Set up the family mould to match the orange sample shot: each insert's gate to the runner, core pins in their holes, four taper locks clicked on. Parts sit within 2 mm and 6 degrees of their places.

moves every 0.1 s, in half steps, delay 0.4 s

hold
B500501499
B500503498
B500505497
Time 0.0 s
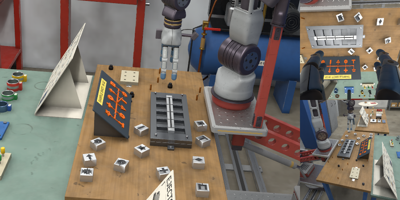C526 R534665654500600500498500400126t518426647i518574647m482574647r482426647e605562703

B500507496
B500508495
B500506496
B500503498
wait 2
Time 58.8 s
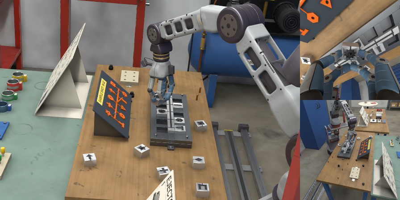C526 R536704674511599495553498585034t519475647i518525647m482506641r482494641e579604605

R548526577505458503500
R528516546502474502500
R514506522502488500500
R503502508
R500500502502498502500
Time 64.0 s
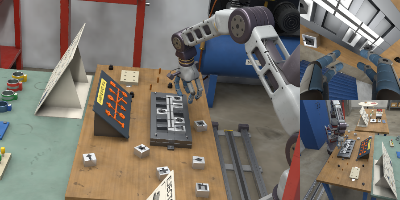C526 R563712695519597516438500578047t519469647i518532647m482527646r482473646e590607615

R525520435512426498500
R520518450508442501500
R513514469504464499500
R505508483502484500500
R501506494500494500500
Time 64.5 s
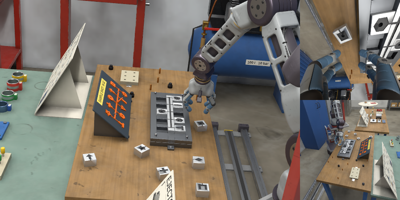C526 R570714676503593538400501507044t519470647i518530647m482530646r482470647e598587598

R502502498
hold
hold
hold
R500504500
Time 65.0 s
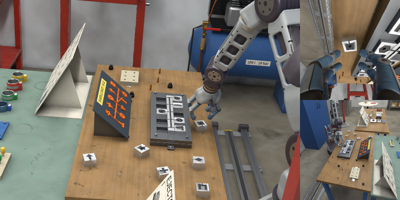C526 R572717670493591540402500483044t519470647i518530647m482530646r482470647e602583595

R500508500
R500510500
R500512498
R500512498502502500500
R498510498
R498510500
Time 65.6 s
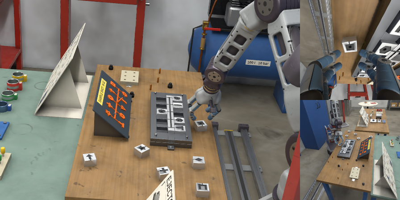C526 R572718670493591540401500483044t519470647i518530647m482530646r482470647e602584595

R500512500
R500512500
R500512498
R500512500
R500510500
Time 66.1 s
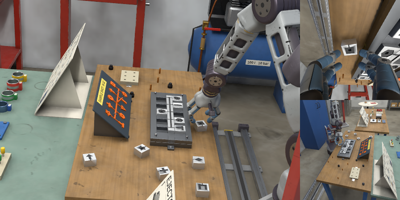C526 R572721670494591541401501484044t519470647i518530647m482530646r482470647e600585597

R500510500i500501500
Ri500502500
R500500500
R498500500500500498500i500503500
hold
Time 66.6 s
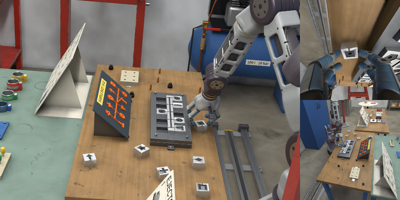C526 R572723669494591540401500484042t519470647i518528647m482530646r482470647e600586598

Ri500504501
hold
Ri500505501
Rt500503500i500500501m500498500r500502500
Rt500507499i500496500m500495500r500506500
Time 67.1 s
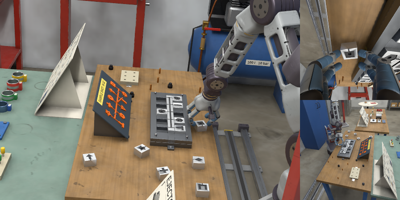C526 R572724669493591540401500484042t519470647i518528646m482530646r482470647e600586598

Ri500492500m500491500r500509500
Rt500501499i500495500m500494500r500505500
Ri500501500m500495500r500505500
Rt500502500i500498500m500499500r500501500
Rt500510498i500488497m500490497r500511497
Rt500517495i500478492m500481492r500520492
Rt500520493i500471489m500477490r500524489
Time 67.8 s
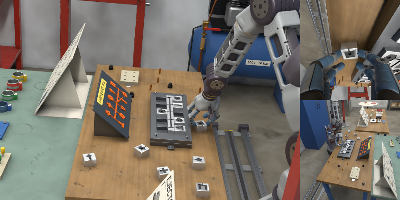C526 R572723669493591540401500484037t519472647i518526647m482522646r482477647e600586598

Ri500472489r500516492
Rt500521493i500471489m500490496r500510496
hold
hold
R500494502
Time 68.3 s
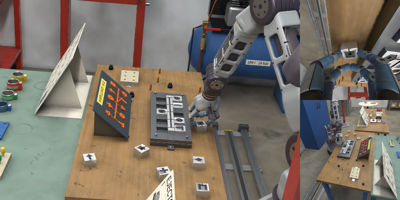C526 R572724669493591540401500484034t519475646i518525646m482506641r482495641e600586598

R498484502
R495462505500496500500
R489446508500490500500
R481448518500482500500
R472462527500476500500
R469468534498472500500
R467472534498468500500
